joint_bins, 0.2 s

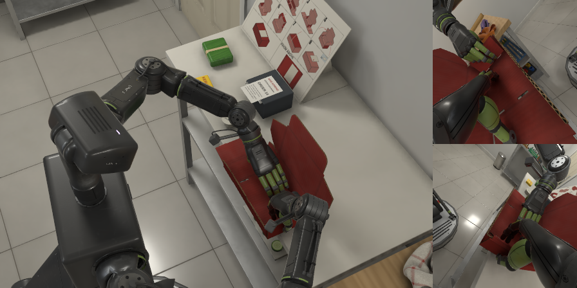R joints 74 28 -79 85 99 -67 -46, 473 -29 883, 1 -5 -100, -12 99 -5, 32, tips 15 23 124, 23 70 125, 6 70 124, -10 41 64, -21 39 58. L joints 70 49 -83 96 98 -49 -51, 486 143 846, 16 -1 -99, -9 100 -2, 96, tips 14 37 105, 20 -130 107, 3 -131 108, -13 -131 104, -31 -125 84. Torso joints 395. Base. Camera 89 -696 2244, 18 58 -80, 95 -32 -2

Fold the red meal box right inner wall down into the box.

128 127 128 127 128 127 128 39 129 130 128 129 127 128 128 128 128 128 128 127 128 129 126 128 128 128 128 128 128 128 255 128 128 128 128 128 128 128 128 128 128 128 128 128 128 128 128 128 128 128
